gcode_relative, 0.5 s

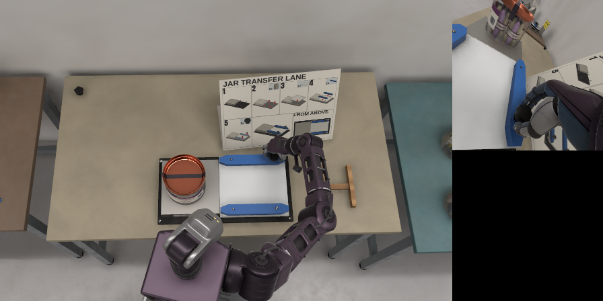R 544 -161 82, -1 0 -100, 18 98 0, 31, tips 13 16 104, 20 60 105, 5 60 106, -8 34 55, -18 33 50. Base. Camera -85 -95 1608, 37 6 -93, 23 -97 3

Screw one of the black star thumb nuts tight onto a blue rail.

G91 G1 X0.2 Y-0.1 Z0.0 A0.0 B0.1 C-13.8 S11.9
M100 (thumb) 1.5 23.0 -7.3
M100 (index) -1.1 -11.3 -3.1
M100 (middle) 0.0 -11.0 -4.7
M100 (ring) 0.1 -0.4 -1.2
M100 (little) 0.3 -0.1 -1.8
